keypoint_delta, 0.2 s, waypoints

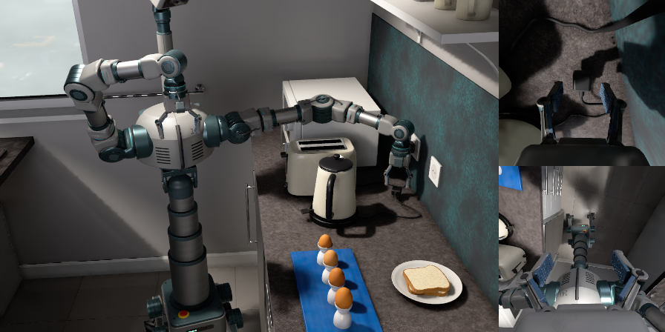R -230 603 1429, 0 100 0, -96 0 -29, 96. L 529 964 1741, 0 100 0, 92 0 -38, 64. Base. Camera 1028, -2 45 89, 100 4 0

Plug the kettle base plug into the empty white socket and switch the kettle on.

R500500500500500500500500500 L501519502493499505510500494
